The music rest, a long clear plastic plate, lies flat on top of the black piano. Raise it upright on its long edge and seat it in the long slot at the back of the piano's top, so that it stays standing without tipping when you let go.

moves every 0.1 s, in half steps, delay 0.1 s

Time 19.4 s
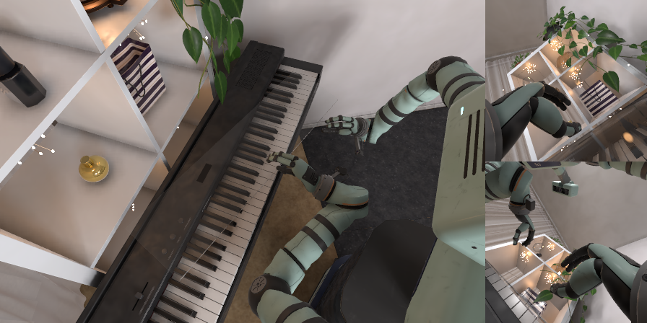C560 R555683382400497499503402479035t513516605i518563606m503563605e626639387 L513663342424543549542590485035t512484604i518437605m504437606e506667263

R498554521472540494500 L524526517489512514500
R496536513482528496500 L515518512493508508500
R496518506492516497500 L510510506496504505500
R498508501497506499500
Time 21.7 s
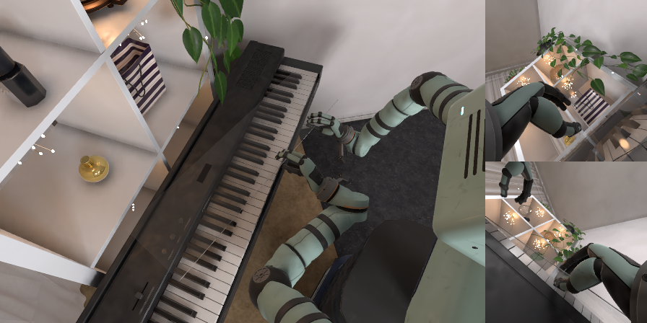C560 R545692395404503527496400497011t513527605i518549606m503553605e619648384 L518668345424539552531592476035t512484604i518437605m504437606e506665266

Rt500505500i500494499m500495500
Rt500506500i500498499m500495500
Rt500501499m500495500
Rt500502499i500497499
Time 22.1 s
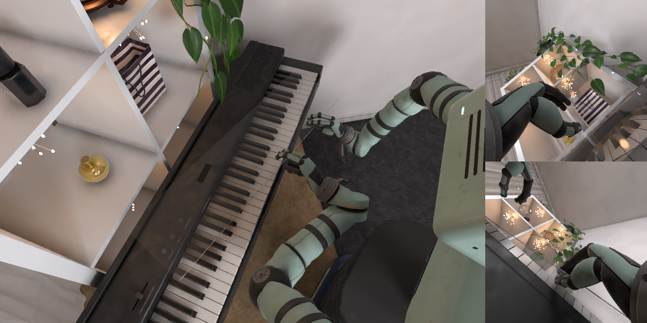C560 R545692395404503527496400497002t513531605i518546606m503547605e619648384 L518668345424539552531592476035t512484604i518437605m504437606e506665266

R503500501t501514495i499489496m500497498
R503496501t503525489i498482492m500494495
R503488501t504532483i497478489m501491494e487486509
R503472501497500499500e490468516
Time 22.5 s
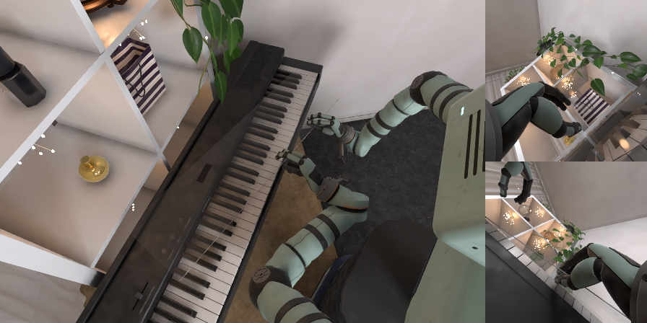C560 R545691395404503527496400497000t513532605i518544606m503545605e619648384 L518668345424539552531592476035t512484604i518437605m504437606e506665266

R501460502495500494500
R499456503493500490500
R499454503491500487500
R501454502486498482500
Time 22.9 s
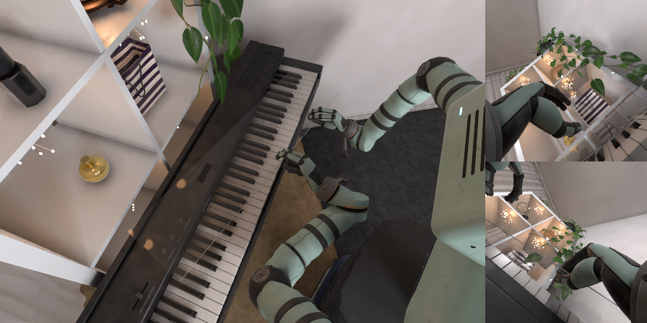C560 R545684395404509527491400501000t513533604i518544606m505544604e621638388 L518668345424539552531592476035t512484604i518437605m504437606e506665266

R502456504483498480500
R502460504483498480500
R503466501486498482500
R504478500491500487500
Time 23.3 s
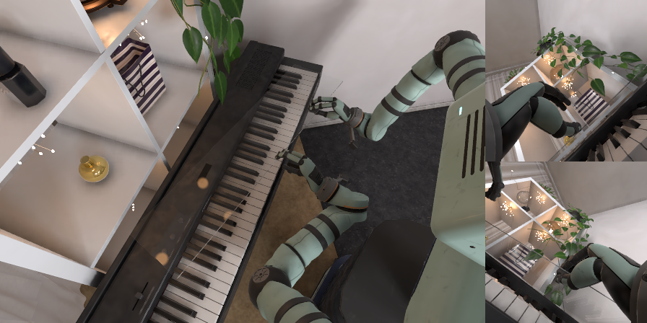C560 R545675396407526524476404513000t513533604i518543606m505544604e625622391 L518668345424539552531592476035t512484604i518437605m504437606e506665266

R504488500495500494500
hold
hold
R503500501500500500500
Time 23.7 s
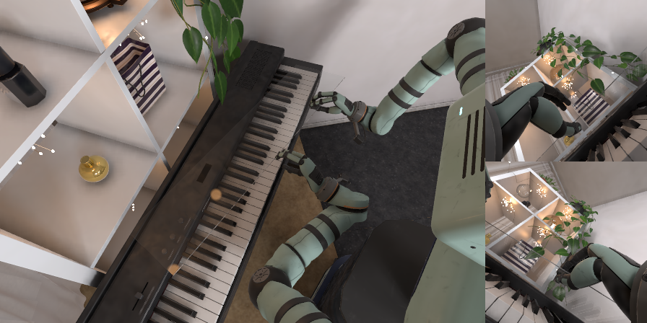C560 R545671396408533522470406518000t513533604i518543606m505544604e628616390 L518668345424539552531592476035t512484604i518437605m504437606e506665266

hold
hold
L494506505t500497500i500502500m500503500
L482512514t500495500i500505500m500506500
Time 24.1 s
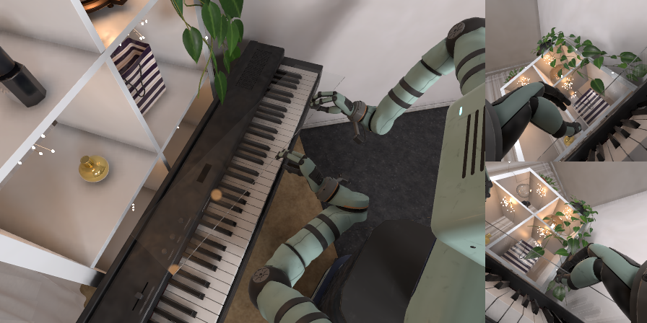C560 R545671396408533522470406518000t513533604i518543606m505544604e628616390 L517668345424539552531592476035t512484604i518437605m504437606e506665266

L470514524e476476506
Rm499493497 L464514530t500496500i500505500m500506500
L472510524t500496500i500505500m500506500
L484508513t500496500m500506500
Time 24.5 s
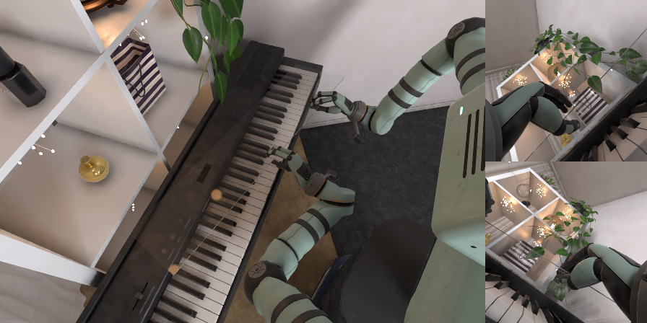C560 R545671396408533522470406518000t513533604i518543606m504544604e628616390 L510671351424539552531592476024t512479604i518442605m504444606e504662268

L494504505t500496500i500505500m500506499
L501502502t500496500i500505500m500506499
Lt500496500i500505500m500505500
Lt500496500i500505500m500505500
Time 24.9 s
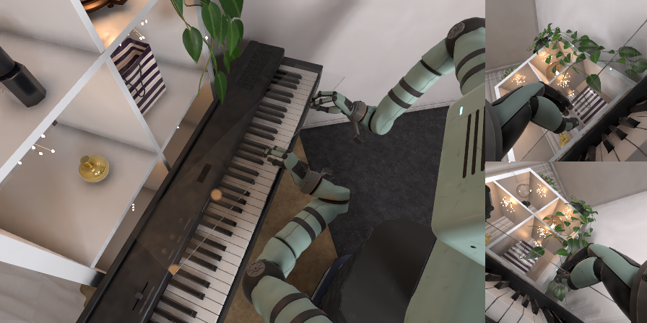C560 R545671396408533522470406518000t513533604i518543606m503544605e628616390 L509671352424539552531592476013t513475604i518448605m504451605e503661269

Lt500496500i500505500m500505500
Lt500496500i500505500m500503500
Lt500495500i500505500m500500499
Lt500495500i500505500m500499499
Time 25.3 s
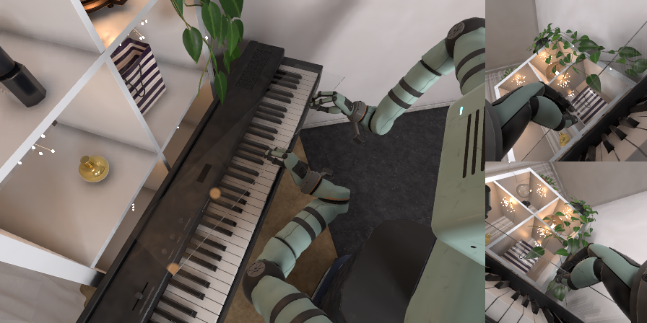C560 R545671396408533522470406518000t513533604i518543606m503544605e628616390 L509671352424539552531592476004t513470604i518454606m503455606e503661269

Lt500495500i500503500
R504500498 L502502499t501490496i499508496m500505498
R498498496499498498500 L497498495t502480490i498515492m500509496
R487494493498496496500 L490496489499498498500t504472484i498521488m501512495
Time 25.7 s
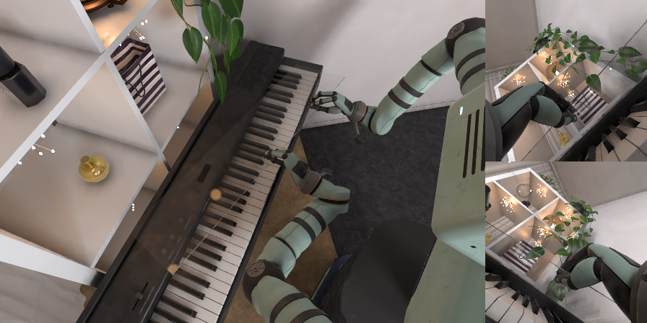C560 R545671396408534522470406518000t513533604i518543606m503544605e628616390 L508671352424539552531592476000t513468605i518455606m503454605e503661269

R472488485495494494500e471486506 L481490480495494496500
R458484479494492492500 L474484471494492492500t503472485i495518490m501509496
R447480475493490490500 L465480462493490490500i497519490e460492466
R441476472492488488500 L460478457493490490500
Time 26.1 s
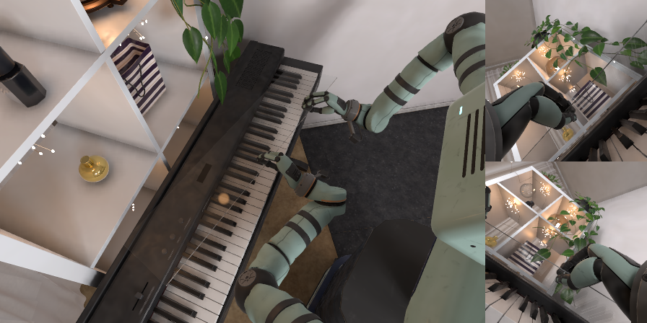C560 R537669392409539516464409520000t513533604i518543606m503544605e625613391 L503669347424545547537589474000t513467604i518456605m505456605e499661265

R438476471491488487500 L458478458493488490500
R436478472491488487500 L457480459492488488500
R436476472492490488500 L455478460492488488500e462492461
R436478472494490488500 L455478460492488488500e462488461
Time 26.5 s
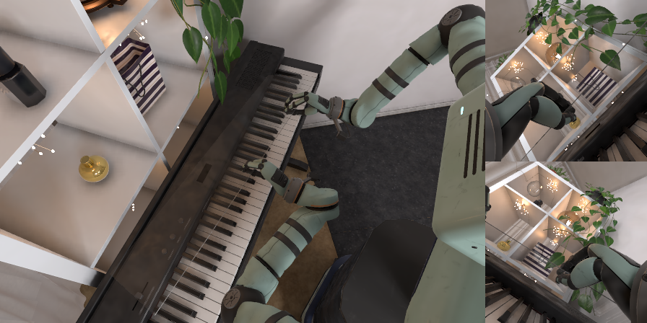C560 R522664385413548506454414522000t512533604i518543606m503544605e620609392 L492664337424553538546584473000t513467604i518456605m505456605e493661257

R438478471494488488500 L453480461493488490500
R438478471494488488500 L456480462493490490500
R436480472494490488500e431482497 L456480462495490489500
R437480474494490488500e428482494 L457480464495488489500m499510495
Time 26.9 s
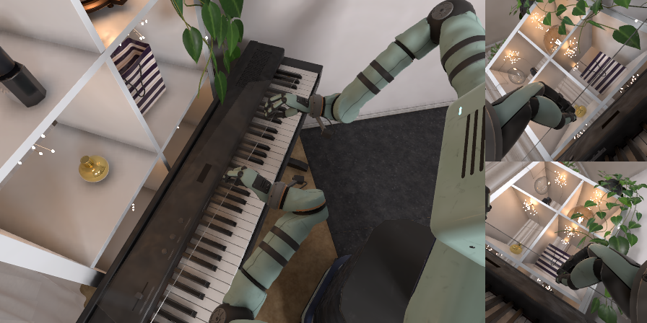C560 R508660379418557496444420522000t512533604i518543606m503544605e612605392 L481660329427562529555579472000t513467604i518456605m505456605e487660250

R448482477495492489500e436486493 L464484469495490491500
R460488482496494493500e443490493 L474488475496494493500
R476490488497496495500 L485492483497496495500
R487494493 L491496491498496496500
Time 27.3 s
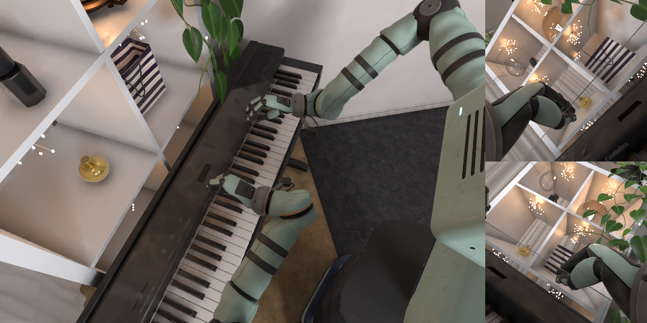C560 R496657374422562489437425522000t512533604i518543606m503544605e602601391 L473657322429567523562574473000t513467604i518456605m505456605e484659244

R496494497
hold
hold
hold
R503498501500498500500
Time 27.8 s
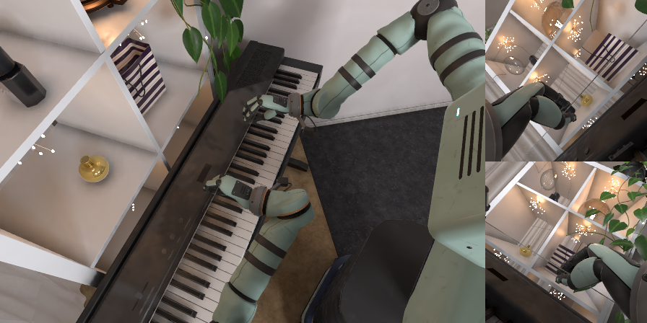C560 R495657373423563488436426522000t512533604i518543606m503544605e600600391 L472657321430568521563573474000t513467604i518456605m505456605e483659243

R505498502
hold
hold
R504500500
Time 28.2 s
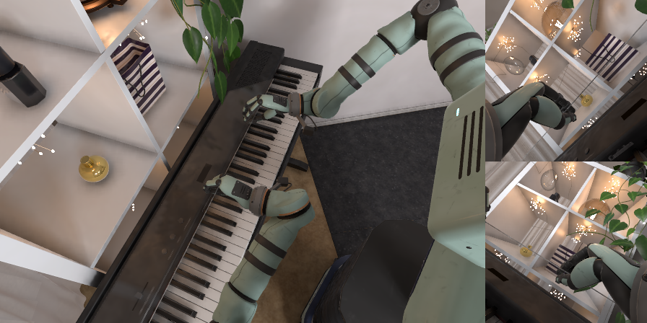C560 R495657373423563488436426522000t513533604i518543606m503544605e600600391 L472657321430568521563573474000t513467604i518456605m505456605e483659243

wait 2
R502498504 L500502500t505473485m499511494
R500500504 L497502504e483478489
R496502505 L494504505
R494502505 L491506505t505472485i498518490m503509495
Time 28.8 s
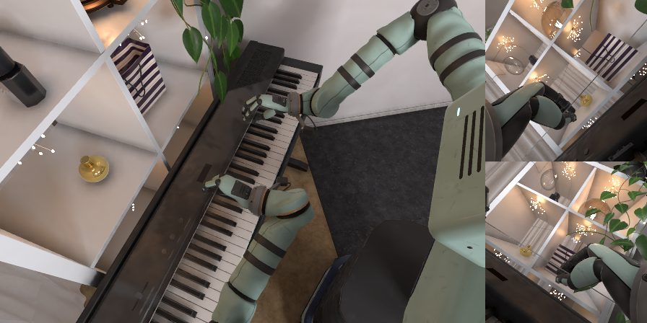C560 R494657374423563488436426522000t513533604i518543606m503544605e600601391 L472657322430568521563573474000t513467604i518457605m501456605e483658243

R492504506 L488508504
R492504506 L489506505
R496502505 L493506504
R501500502 L497504504
